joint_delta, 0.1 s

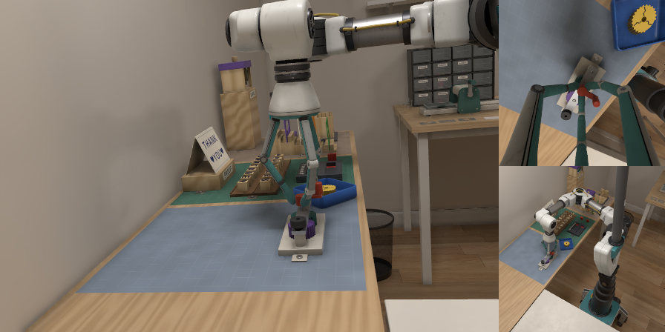R joints 98 18 -87 103 -91 92 84, 445 66 62, 3 2 -100, -100 -2 -3, 15, tips 0 -12 199, 11 7 199, -14 7 199. Torso joints 247. Camera 339 811 311, 24 -94 -23, -97 -22 -12

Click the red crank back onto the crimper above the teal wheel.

R495500496500494496501486t500510497i488494495m514493495
